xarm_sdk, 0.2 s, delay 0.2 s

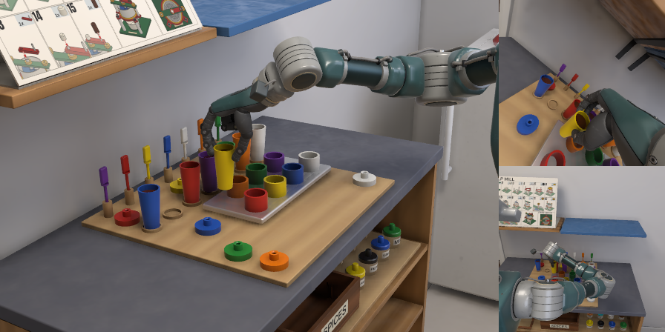R 618 -78 133, 18 1 -98, 98 6 18, 32, tips 15 24 124, 24 70 125, 6 71 125, -10 41 57, -22 41 51. Base. Camera -54 961 613, 47 -79 -38, -86 -50 -2
arm.set_servo_cartesian([617.6, -78.3, 133.1, 169.4, -0.1, 93.5])
arm.set_gripper_position(284)
arm.move_thumb(15.2, 23.5, 124.0)
arm.move_index(24.3, 69.8, 125.3)
arm.move_middle(6.0, 71.5, 124.6)
arm.move_ring(-9.6, 40.8, 56.9)
arm.move_little(-21.6, 41.0, 51.2)
base.move(0.0, 0.0, 0.0)

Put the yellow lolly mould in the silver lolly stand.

arm.set_servo_cartesian([566.7, -150.4, 140.1, 169.8, 0.1, 93.5])
arm.set_gripper_position(152)
arm.move_thumb(16.0, 36.2, 121.1)
arm.move_index(23.4, 63.3, 124.1)
arm.move_middle(5.9, 64.7, 122.8)
arm.move_ring(-10.6, 43.2, 55.6)
arm.move_little(-21.2, 40.8, 51.2)
base.move(0.1, 0.1, 0.0)
